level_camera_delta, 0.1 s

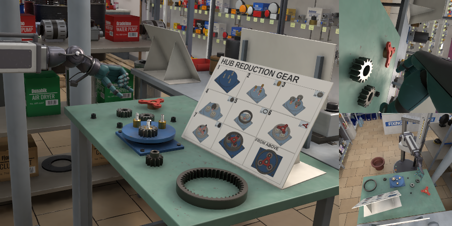R -145 384 1467, 75 59 -29, 36 0 93, 47, tips 15 3 122, 15 92 122, 6 37 86, -8 32 79, -18 32 71. Base. Camera 480, 1 30 95, 100 -5 0

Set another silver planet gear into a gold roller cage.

R488529511500507500499t500500500i500500500m500500500r500500500l500500500 B500500500
